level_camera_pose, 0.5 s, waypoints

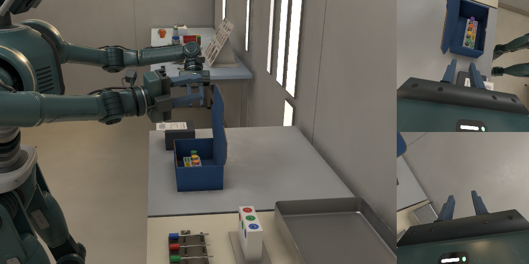R -5 286 1011, 91 -10 40, 0 -97 -25, 40. L -10 490 1527, 6 76 -64, -100 0 -10, 30. Base. Camera 1521, 0 37 93, 100 0 0
R499572503591490540500403475040 L498622632506576436400500490030 B500500500

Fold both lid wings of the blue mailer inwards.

L510622631507571430400500491030
